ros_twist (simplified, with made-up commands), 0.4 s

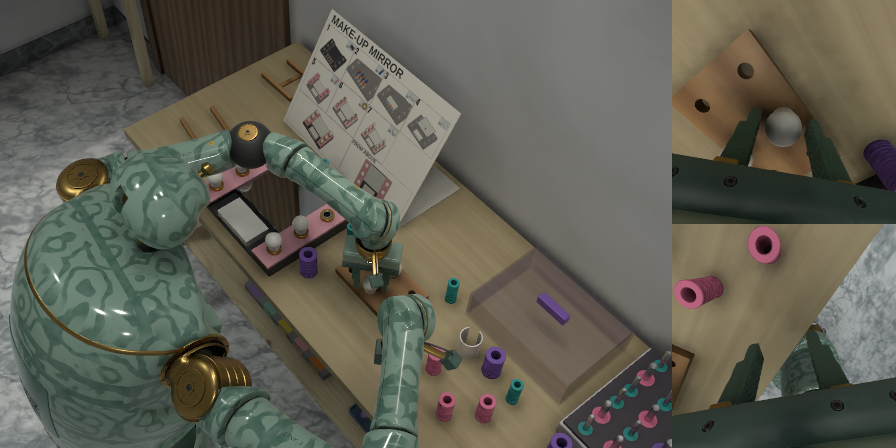R 439 -340 106, 0 0 -100, -66 -75 0, 46. L 543 -107 40, 0 0 -100, -71 70 0, 46. Base. Camera -25 -841 1438, 34 51 -79, 84 -55 0

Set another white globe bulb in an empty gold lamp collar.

right_twist: {linear: {x: 0.000, y: 0.000, z: 0.000}, angular: {x: 0.00, y: 0.00, z: 0.00}}
right_gripper: {position: 0.046}
left_twist: {linear: {x: 0.001, y: -0.001, z: -0.001}, angular: {x: 0.00, y: 0.00, z: 0.00}}
left_gripper: {position: 0.031}
cmd_vel: {linear: {x: 0.000, y: 0.000}, angular: {z: 0.000}}
